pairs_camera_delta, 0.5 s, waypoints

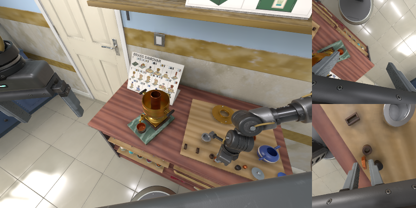R 321 276 635, 1 65 76, 58 -62 53, 23. L -242 23 287, 0 64 77, -99 10 -9, 110. Camera 1536, 0 -64 -77

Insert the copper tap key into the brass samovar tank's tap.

R: position x=+0 y=+9 z=+11 rotation rx=+0.1 ry=-0.1 rz=+0.0 | L: position x=+1 y=+1 z=-1 rotation rx=+0.0 ry=-0.2 rz=-0.3
